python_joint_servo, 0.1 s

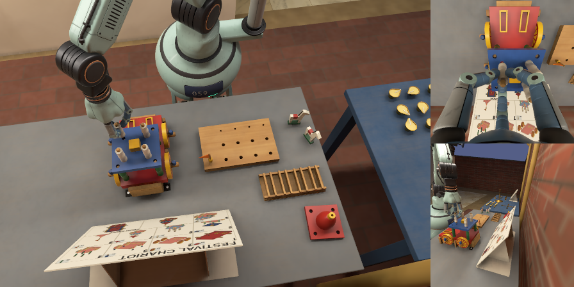R joints 41 8 113 7 53 -105, 305 -266 228, 0 0 -100, 50 87 0, 12, tips 0 -13 146, 12 7 146, -13 8 145. Torso joints 261. Base. Camera 777 -63 968, -45 6 -89, 15 99 -1
arm.servo_j([0.719, 0.133, 1.974, 0.127, 0.924, -1.838])
arm.gripper.move(0.012)
arm.move_thumb(0.000, -0.013, 0.146)
arm.move_index(0.012, 0.007, 0.146)
arm.move_middle(-0.013, 0.008, 0.145)
torso.move(0.261)
base.move(0.000, 0.000, 0.000)

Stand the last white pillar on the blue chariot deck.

arm.servo_j([0.732, 0.137, 1.974, 0.151, 0.922, -1.866])
arm.gripper.move(0.000)
arm.move_thumb(0.000, 0.004, 0.136)
arm.move_index(-0.009, -0.006, 0.131)
arm.move_middle(0.008, -0.006, 0.131)
